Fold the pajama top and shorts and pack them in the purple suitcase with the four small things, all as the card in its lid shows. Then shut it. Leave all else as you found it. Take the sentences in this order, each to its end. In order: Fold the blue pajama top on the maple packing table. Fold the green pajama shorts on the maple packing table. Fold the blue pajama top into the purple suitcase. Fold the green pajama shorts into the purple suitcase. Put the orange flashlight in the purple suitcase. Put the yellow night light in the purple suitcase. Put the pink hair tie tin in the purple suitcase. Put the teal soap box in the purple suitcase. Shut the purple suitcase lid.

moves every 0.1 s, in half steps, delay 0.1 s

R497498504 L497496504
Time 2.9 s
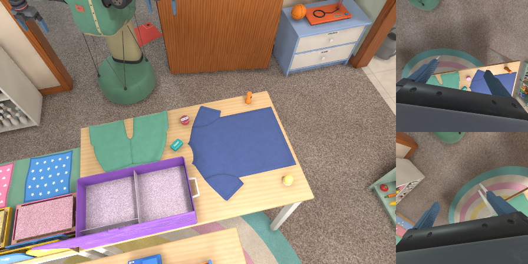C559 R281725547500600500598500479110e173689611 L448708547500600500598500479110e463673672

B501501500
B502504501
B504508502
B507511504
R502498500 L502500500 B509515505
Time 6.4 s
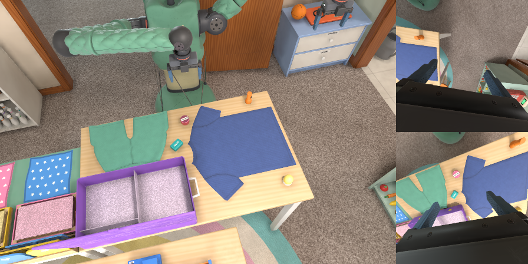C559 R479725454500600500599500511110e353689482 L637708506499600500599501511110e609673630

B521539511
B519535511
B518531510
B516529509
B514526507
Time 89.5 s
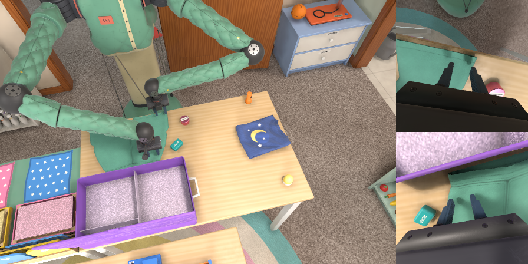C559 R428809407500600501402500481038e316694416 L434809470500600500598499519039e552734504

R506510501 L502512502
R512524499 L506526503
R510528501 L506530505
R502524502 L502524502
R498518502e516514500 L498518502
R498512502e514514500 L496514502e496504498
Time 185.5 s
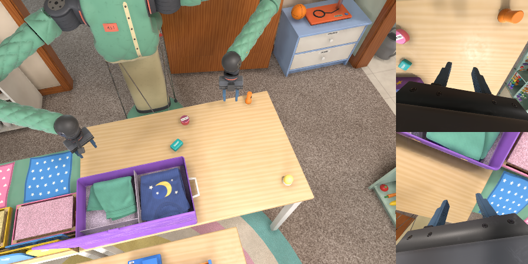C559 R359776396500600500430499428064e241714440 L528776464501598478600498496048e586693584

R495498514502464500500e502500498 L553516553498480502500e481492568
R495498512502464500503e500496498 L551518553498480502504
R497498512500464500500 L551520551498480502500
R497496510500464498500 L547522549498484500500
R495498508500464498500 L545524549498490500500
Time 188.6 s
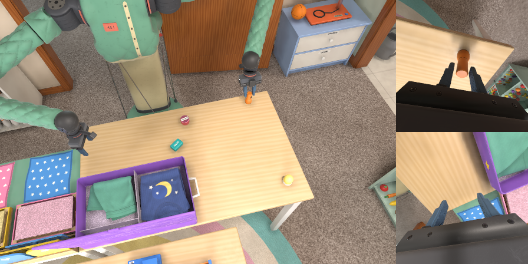C559 R358776401500600500494500400070e239712441 L556802490504597476598500519031e578687611

L498496502498500500496
hold
L498496502500500500496
hold
L498496502500500500496
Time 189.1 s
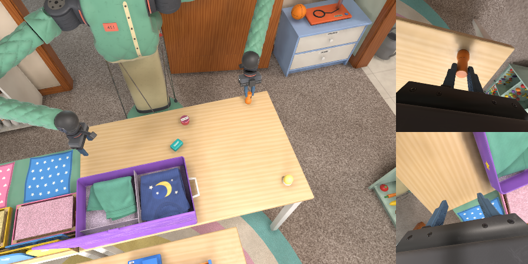C559 R358776402500600500494500400070e239712441 L556802490504597476598501519025e578687611

hold
L498498502500500498496
hold
hold
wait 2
R496498504498486500500 L498478500
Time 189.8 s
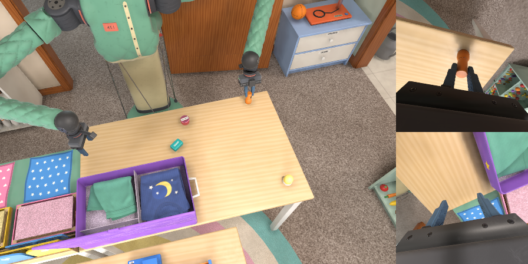C559 R358776401500600500494500400070e239712441 L556802490505597476598500519025e578687611

R493498505496474500500 L496460498e497502510
R495498506496470500500 L492454495e497504510
R497498506496470500500 L491456491e500506500
R498498504496472500500 L489460489
R498498502496472500500 L487462487
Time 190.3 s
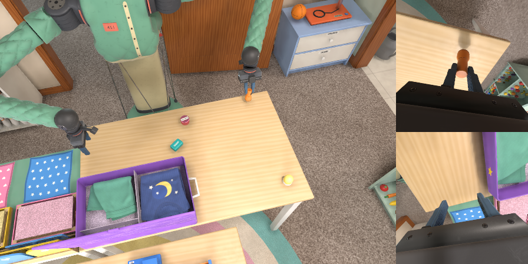C559 R358776403500600497518497402070e238712442 L554793488505597476598500519025e577687614

R500498504496470500500 L482460480
R499498506496470500500 L476462474
R497498506496472502500 L467462465
R498498504494472501500e502492496 L458464454
R500498504496470500500 L455464445
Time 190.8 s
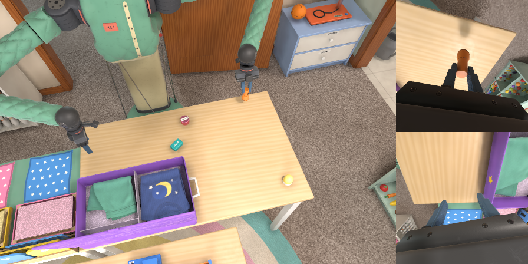C559 R358776403501600493545494411070e237711443 L548783481505597476598500519025e579688610

R500498504496470502500 L450464441
R498498504496472502500 L444466436
R497498506496470502500 L440468432
R497498506496470502500 L440472432
R499496506494472501500 L440474432
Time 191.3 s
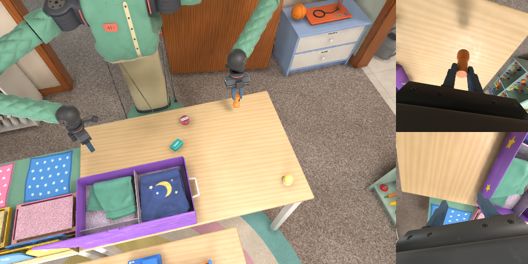C559 R358776404502599490569491428070e237710444 L534775463505597476598500519025e585692589

R499496506494472501500 L440478432
R500498504496472504500 L442482434
R499498506496470504500 L440484432e507512384
R499498506496470504500 L440488432e503504384
R498498504496472504500 L440488432e496504381
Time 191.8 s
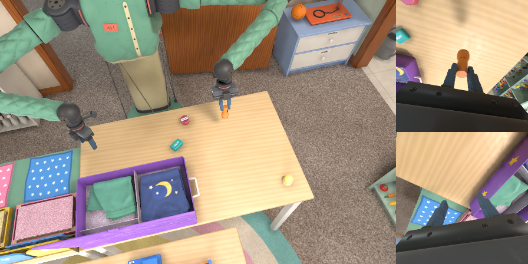C559 R359776405502599486586491450070e236709444 L518770444505597476598500519025e589696560

R498498504496472504500 L437488429e492508381
R497496506494472503500 L435488425
R499496506494472503500 L433490425
R499498506496472504500 L431490423
R499498506496470504500 L431490421
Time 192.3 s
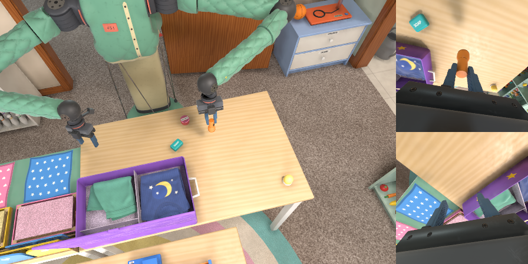C559 R359776406503598482597492476070e235708445 L500768423505597476598500519025e586698529

R500498504495472506500 L429490421e461508382
R500496504493472505500 L429490421498500502500e455506385
R499496506493472505500 L431490423e450506391
R499498508495472506500 L429492421e444508390
R499498506495472506500 L431494423e440504394
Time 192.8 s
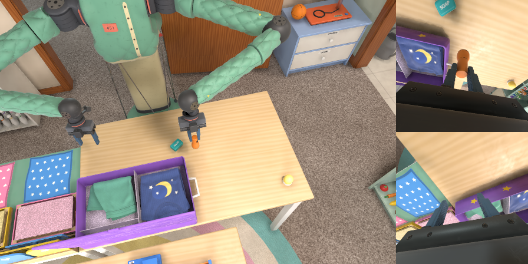C559 R359776406504597478600497503070e235707445 L481767400504597476598500519025e575699499

R500498504495474506500 L433494423
R500496504498484504500 L437492426
R502496504498494500500 L437494425
L439496428e434506417
R500496502500500500500 L443494430e431502421
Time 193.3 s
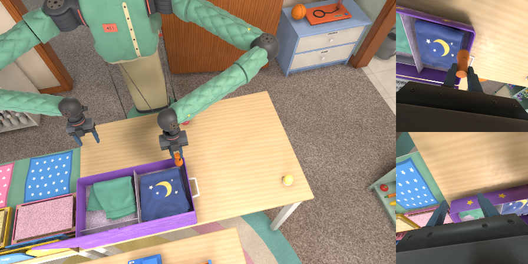C559 R359776407505597476598500519070e234706446 L462766379504597476598500519025e559700474

Re509496491 L446494432
L444496432
L444500432
L443500430
R502498502 L445500430e422508438
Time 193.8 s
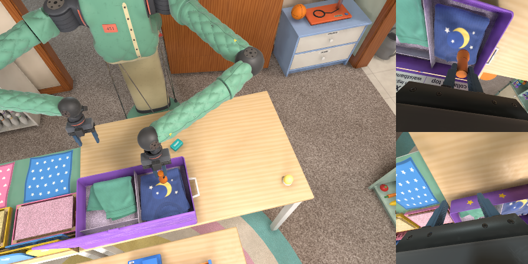C559 R359776407505597476598500519070e234706445 L445766357504597476598500519025e538701453

L445502430e417508440
L446504432e417508444
L450504437
L454504439
L457504444
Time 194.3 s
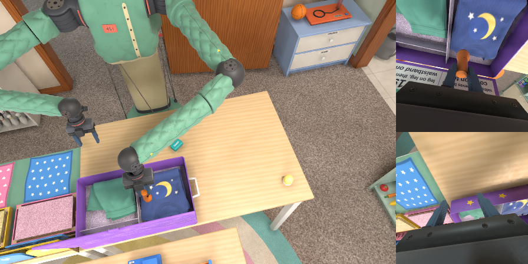C559 R359776407505597476598500519070e234706445 L431768340504597476598500519025e522702442

L461506448
L466508454
L472510461
L475512465
L479514470
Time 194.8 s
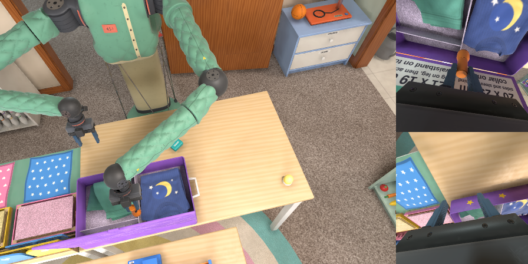C559 R359776407505597476598500519070e234706445 L420771326504597476598500519025e505705434

L481516472e436514476
L484518474
L482522476
L488526483
L489524487
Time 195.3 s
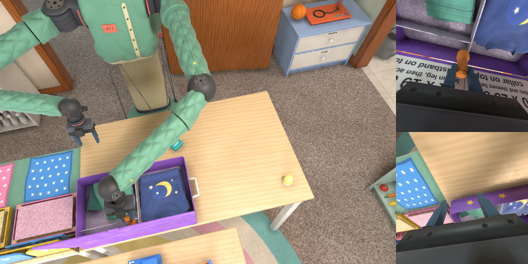C559 R359776407505597476598500519070e234706445 L414779318504597476598500519025e492708430

L497514494
hold
hold
hold
L502496502
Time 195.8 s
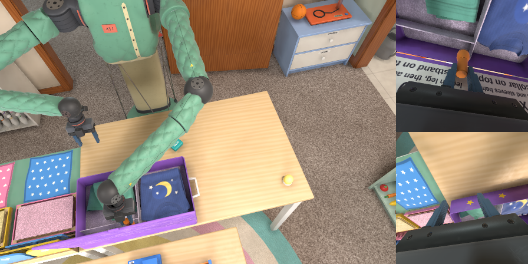C559 R359776407505597476598500519070e234706445 L414781317504597476598500519025e490710429

hold
R502498502 L504496502
R504498502 L506496503
hold
hold
hold
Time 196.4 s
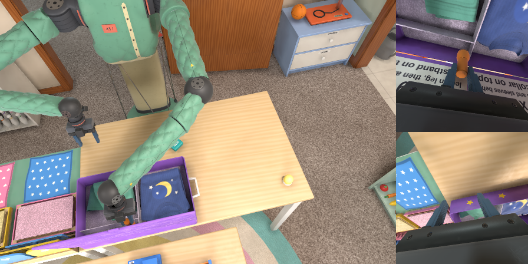C559 R359776407505597476598500519070e235706445 L414781316504597476598500519025e491710430

L504510504
L505526507
L505538507
L502540504e470526495
L500540504
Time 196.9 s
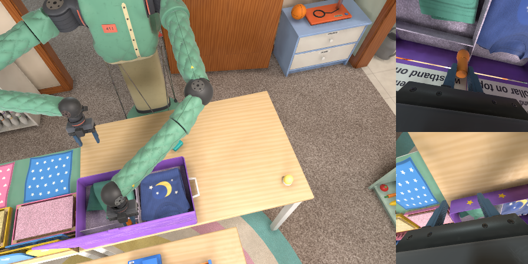C559 R359776407505597476598500519070e235706445 L415788317504597476598500519025e491713430

L500536504
L502532504
L504524502
L504522502
L502516502
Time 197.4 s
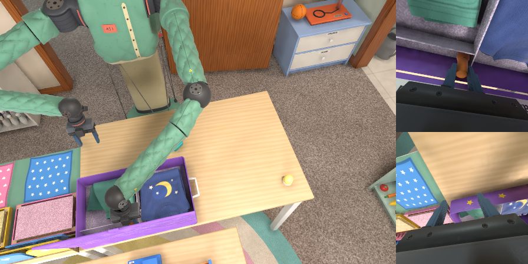C559 R359776407505597476598500519070e235706445 L415798317504597476598500519025e488719430

L500510504
L500506504
hold
hold
L502496502
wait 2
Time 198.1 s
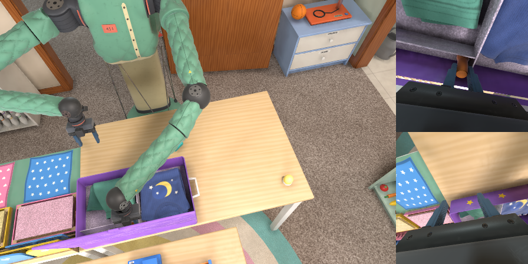C559 R359776407505597476598500519070e235706445 L415801317504597476598500519025e488720431

L502498504
hold
L502498502
L502498502500500500510
L502498502500500500505
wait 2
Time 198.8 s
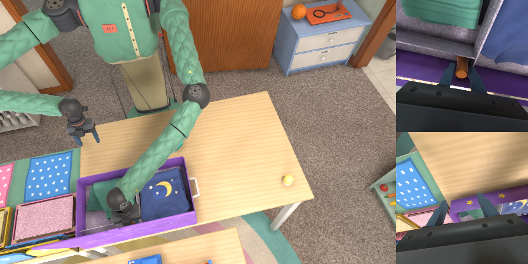C559 R359776407505597476598500519070e235706445 L415801317504597476598500519035e488720431

L502496504500500500506
L500496504
hold
hold
hold
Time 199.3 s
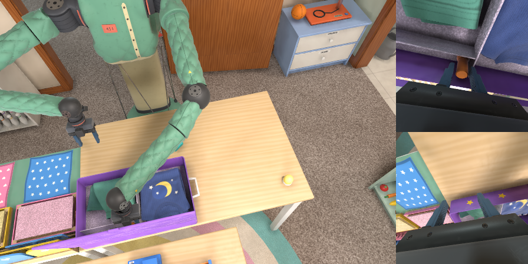C559 R359776407505597476598500519070e235706445 L415801317504597476598500519036e488720431

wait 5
L502496504
hold
hold
L502480504
L501464506e485488492
L499458508e487484493
L501454510500500500503e492484495
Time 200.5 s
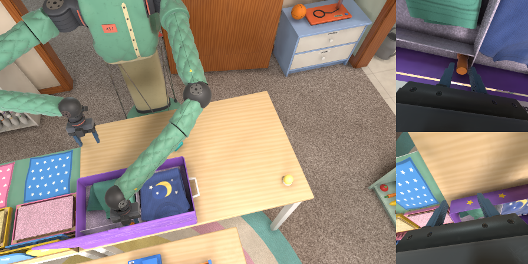C559 R359776407505597476598500519070e235706445 L415797318504597476598500519036e489718431

L502452518
L506450525500500500507
L509448531
L513454533
L508468523
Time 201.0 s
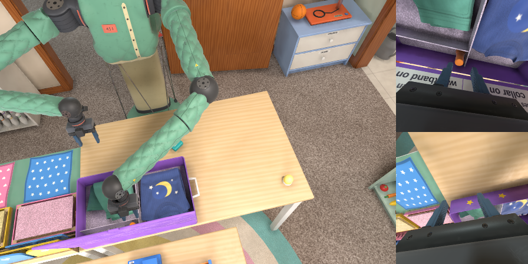C559 R359776407505597476598500519070e235706445 L416783324504597475598500519043e498711432

hold
L500496502
hold
L504494504500500500503
L513484515
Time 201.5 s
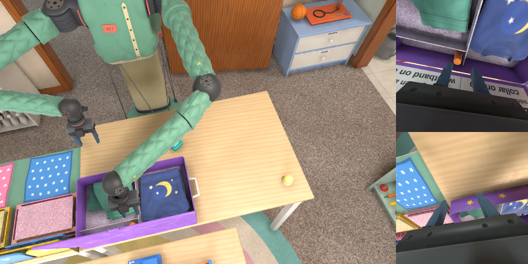C559 R359776407505597476598500519070e235706445 L417782325505597476598500519043e499710432

L522474524500500500505
L533474527e523490508
L543478528e529492511
L555480530e542496520
L563480530500500500505e546498523
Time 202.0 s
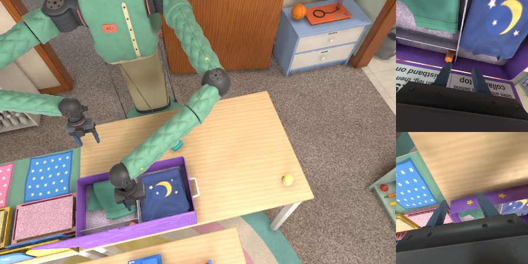C559 R359776407505597476598500519070e235706445 L425777331505597476598500519048e508707435

L573480531e552498527
L579482532e555498532
L587484533e555502534
L589484533502500500504e557500538
L593486533e556498540
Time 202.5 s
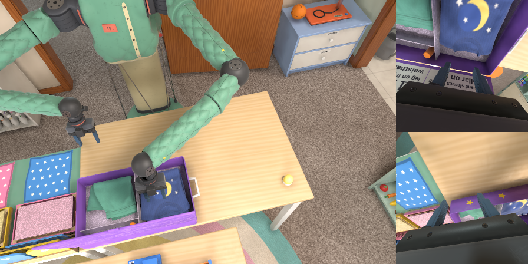C559 R359776407505597476598500519070e235705445 L446772339505597476598500519057e527704445

L593488531e554498541
L594488529e552498543
L595492531500500500503e550506545
L592494529e544508542
L590496527e540504540
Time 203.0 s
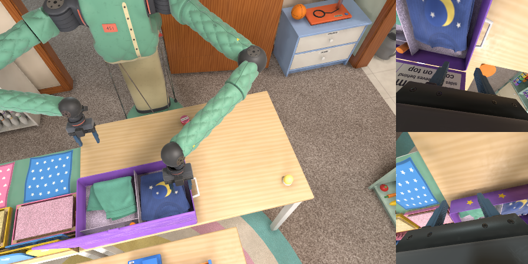C559 R359776407505597476598500519070e234705445 L472770347505597476598500519060e545702459

L586498526e537502538
L584498524e533500535
L586498524
L586500526500500500503
L590502527
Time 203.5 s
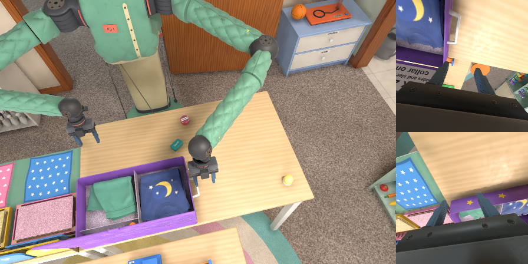C559 R359776407505597476598500519070e234706445 L496770353505597476598500519060e558701473

L592504525500500500504e528504541
L592504525e525502537
L590504525e523506536
L590508527e521508534
L588506525e519502532
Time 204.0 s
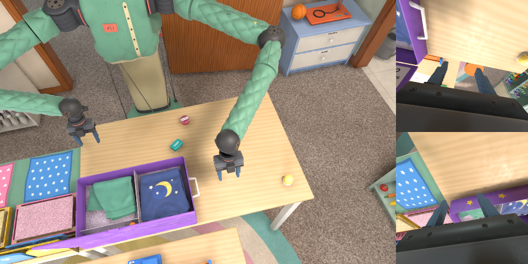C559 R359776407504597476598500519070e234706445 L521772359504597476598500519064e568701487

L588508525
L588506523
L584508522
L582510522500500500503
L580510522e507506515
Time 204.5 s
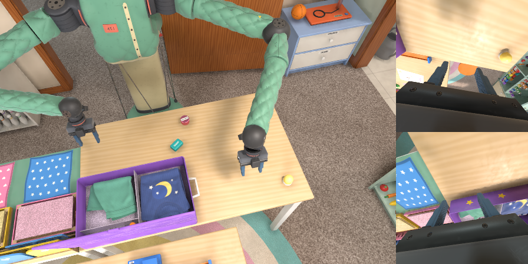C559 R359776407504597476598500519070e234706445 L545775365504597476598501519064e575702499

L578510520e505500511
L573510517
L567510517
L565512514
L565514514
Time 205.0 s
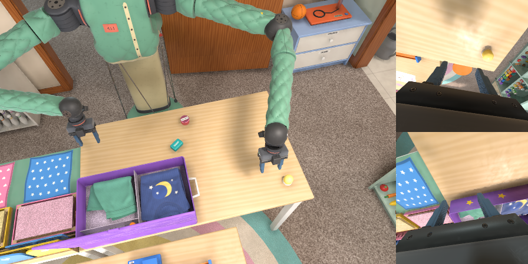C559 R360776407504597476598500519070e234706445 L566779369504597476598501519067e578703507

L565520512
L561522510
L554524507e492512481
L548524505e492508483
R498498502 L536524502
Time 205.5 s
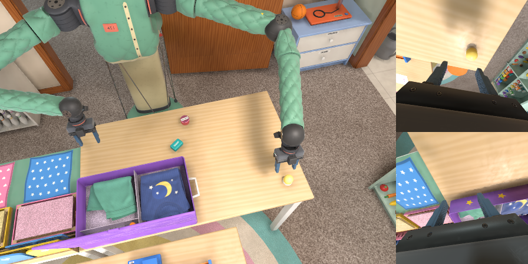C559 R360776407504597476598500519070e234706445 L583786371504597476598501519067e579705510

L524522502
L516520502
L512522501
L508522499
L506520499
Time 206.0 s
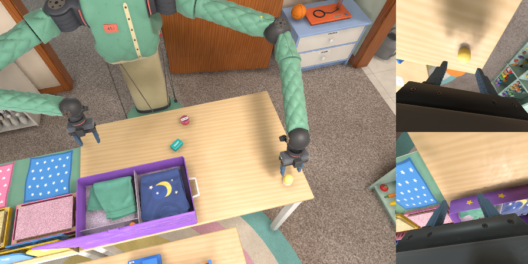C559 R360776407504597476598500519070e234706445 L589794371504597476598501519067e578708508

L502512500
hold
hold
hold
hold
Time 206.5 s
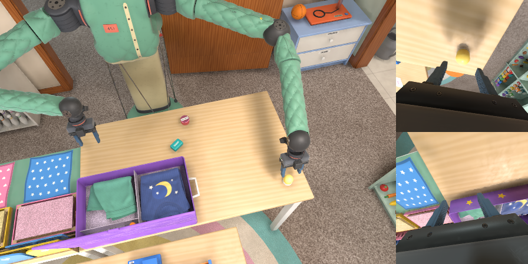C559 R360776407504597476598500519070e234706445 L590796371504597476598501519067e578709507

L496494502
L494494501
hold
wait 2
L498514498500500500495
L498532496
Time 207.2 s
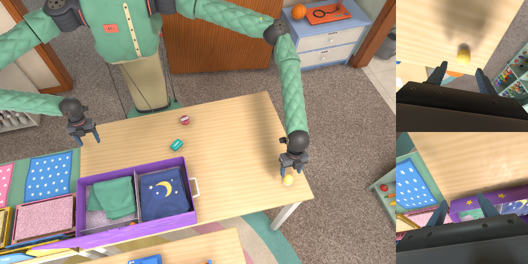C559 R360776407504597476598500519070e234706445 L589796371504597476598501519067e577710507

L498542496500500500497
L500540498
L500538500
L500530500e483516472
L496524502
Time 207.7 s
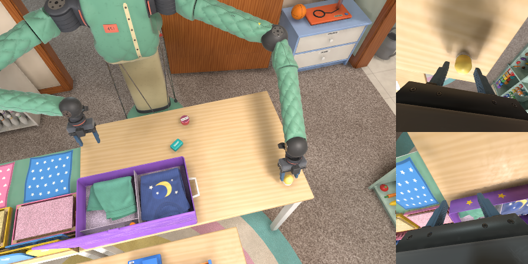C559 R360776407504597476598500519070e234706445 L590807369504597476598501519058e575714504

L496516502
L498508504500500498497
L500498502
hold
L498496502500500500496
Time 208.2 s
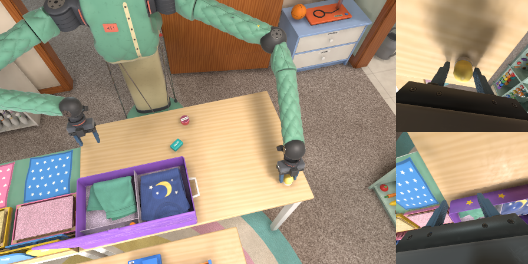C559 R360776407504597476598500519070e234706445 L589812369505597476598500519055e574716503

hold
L498494502500500500496
hold
L498494502500500500496
L498496502
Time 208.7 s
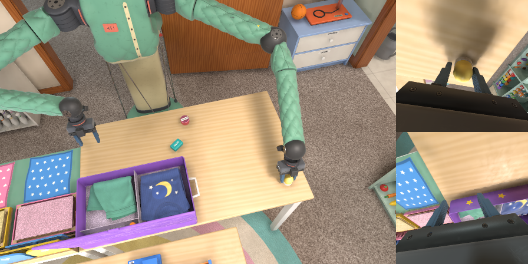C559 R360776407504597476598500519070e234706445 L589812369504597476598500519047e574716502

L498496502500500500496
hold
L498496502500500500496
hold
L498496502498500500496
hold
